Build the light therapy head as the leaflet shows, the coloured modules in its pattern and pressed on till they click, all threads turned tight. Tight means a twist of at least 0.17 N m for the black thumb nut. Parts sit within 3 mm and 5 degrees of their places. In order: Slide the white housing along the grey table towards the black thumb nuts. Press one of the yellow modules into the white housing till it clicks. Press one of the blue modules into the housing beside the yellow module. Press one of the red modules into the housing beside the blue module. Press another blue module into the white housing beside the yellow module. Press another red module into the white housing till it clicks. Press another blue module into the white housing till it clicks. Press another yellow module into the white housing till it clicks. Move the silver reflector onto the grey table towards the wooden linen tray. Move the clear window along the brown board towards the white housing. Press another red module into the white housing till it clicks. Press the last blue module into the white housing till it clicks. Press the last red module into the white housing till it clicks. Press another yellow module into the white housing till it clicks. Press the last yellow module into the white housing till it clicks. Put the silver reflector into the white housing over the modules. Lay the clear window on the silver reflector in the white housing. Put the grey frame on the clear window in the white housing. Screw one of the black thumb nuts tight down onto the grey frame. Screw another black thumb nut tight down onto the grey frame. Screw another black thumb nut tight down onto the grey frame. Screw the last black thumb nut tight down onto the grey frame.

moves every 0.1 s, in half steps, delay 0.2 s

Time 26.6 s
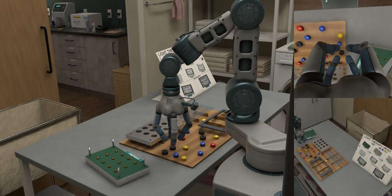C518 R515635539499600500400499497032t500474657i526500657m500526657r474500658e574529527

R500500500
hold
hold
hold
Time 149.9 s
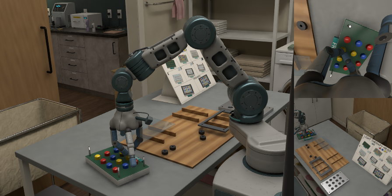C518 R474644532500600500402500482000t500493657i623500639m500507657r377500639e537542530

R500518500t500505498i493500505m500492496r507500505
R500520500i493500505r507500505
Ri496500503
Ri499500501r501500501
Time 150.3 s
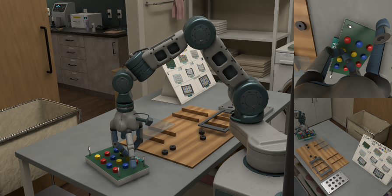C518 R474644532499600500402499482000t500493657i614500646m500507657r386500646e536543530

Ri501500499r499500499
R500512500i502500499r498500499
R500496500i502500499r498500499
R502474500498498498500t500498500i502500498m500499499r498500498
R505448505500492500500t500469506i505500496m500529506r495500496
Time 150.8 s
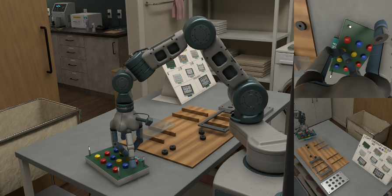C518 R474644532500600500402500482000t500493657i613500647m500507657r387500647e536543530

R528442525500488500500t500441505i509500493m500559505r491500493
R563458556500486500500t500434498i508500493m500563501r491500493
R590478580500488500500t500456494i506500495r494500495
R600492588500488500500t500479495m500528494
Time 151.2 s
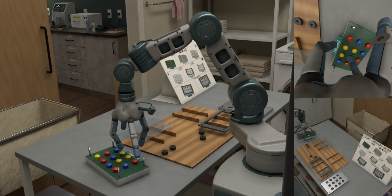C518 R478635536500600500403500475076t500449664i620500642m500544664r380500642e542539530

R600500588500486498500
R600502588500486498500r499500499e575494521
R600500588500488498500e574498519
R601498586500488500500
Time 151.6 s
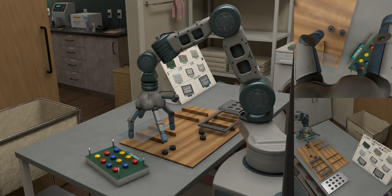C518 R499633554500600500406500466144t500418658i624500638m500581658r377500639e559535535

R599500586500488500500
R600502588500488498500
R600500588500488498500
R600500588500488498500
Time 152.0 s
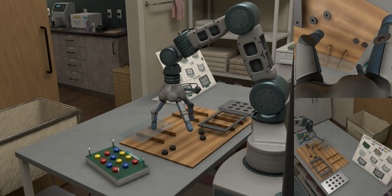C518 R520633573499600500410499457146t500417658i624500638m500582658r376500638e574534539

R598500588502488500500
R598500588502488500500
R600500588502488498500
R600500588500488498500
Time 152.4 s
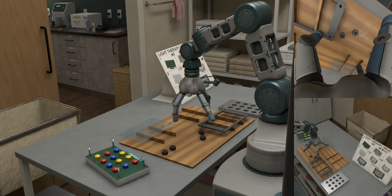C518 R541633591499600500414499449146t500417658i624500638m500582658r376500638e583534543

R598500588500488498500
R598500588502486500500
R599502586502486500500e537526543
R601500586502488498500e536532549
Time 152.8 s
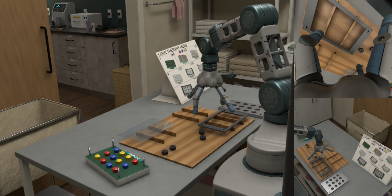C518 R563633610500600499419499441146t500417658i624500638m500582658r376500638e590537550

R600500588502488498500
R598500588502488500500
R598502588502488500500
R598502588502488498500
